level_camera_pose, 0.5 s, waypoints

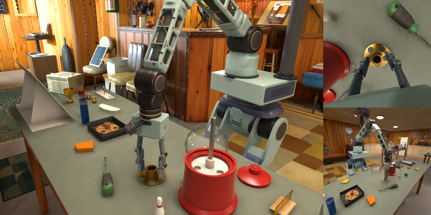R -33 451 644, 0 100 0, -91 0 41, 58. Base. Camera 486, 0 36 93, 100 0 0
R492613411500600500409500541058 B500500500

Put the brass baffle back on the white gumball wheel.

R492613411500600500409500540010 B499500500
